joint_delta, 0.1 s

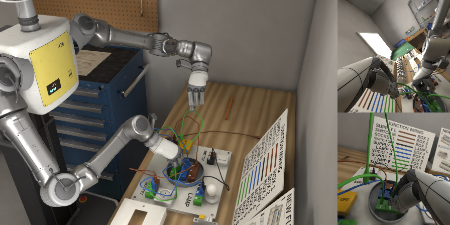R joints 33 20 -65 107 -1 -81 98, 571 43 62, 11 34 -93, 97 -22 3, 0, tips 17 39 134, 18 59 136, 7 48 68, -11 47 60. L joints 45 52 -33 113 94 -57 -24, 613 109 270, 8 -33 -94, -20 92 -34, 0, tips 19 -46 123, 20 -58 124, 7 -49 67, -11 -47 60. Torso joints 800. Base. Camera 912 -895 966, -30 77 -56, 94 35 -3

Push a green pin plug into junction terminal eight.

R497500498496499504501500t505537481i508461478m500500500 L501500500499501500500501t502484492i502514492m500500500r500500500
